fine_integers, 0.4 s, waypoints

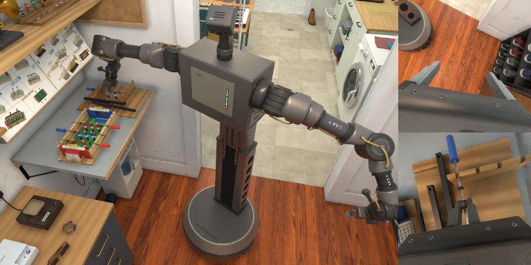R 120 -846 1016, 18 -38 -91, -90 -43 0, 14. L -67 709 903, -41 -17 -90, -54 84 9, 110. Base. Camera 893 562 2074, -55 -46 -70, -63 78 -2
12038,-84552,101575,24224,-15203,5364,1386,-6700,70947,90269,7890,-25693,571,11000,0,0,0

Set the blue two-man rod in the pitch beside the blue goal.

12031,-84544,101580,24224,-15203,5374,4,-6713,70999,90219,7888,-25691,578,11000,-1,0,0
